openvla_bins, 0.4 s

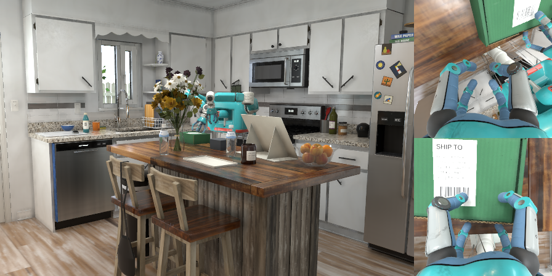R -81 -58 3152, -40 90 -17, 7 22 97, 72, tips 0 -43 123, 42 0 123, 0 43 123, -43 0 123. L 43 -133 2954, 8 87 49, -89 -16 42, 36, tips 0 25 123, 24 0 123, 0 -25 123, -25 0 123. Base. Camera 1340, 0 -99 -12

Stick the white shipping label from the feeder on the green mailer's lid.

134 101 134 128 128 112 184 128 122 128 134 128 128 128 134 128 123 128 128 128 128 128 128 128 128 73 128 128 128 128 128 128 128 128 128 128 128 128 128 128 128
